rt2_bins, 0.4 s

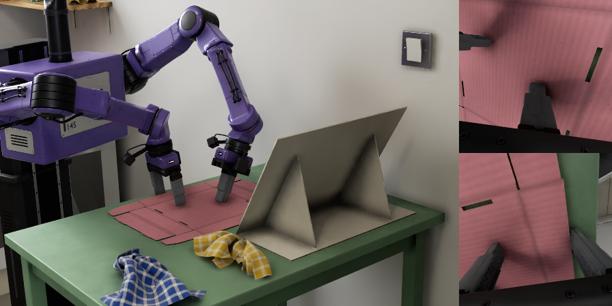R 378 29 16, 8 12 -99, -93 36 -3, 94. L 506 87 15, -12 -41 -91, 30 85 -42, 0. Base. Camera 1570 -1429 685, -54 79 -28, 83 56 -3

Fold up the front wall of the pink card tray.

0 129 130 129 127 126 142 0 128 128 128 128 128 128 255 128 128 128
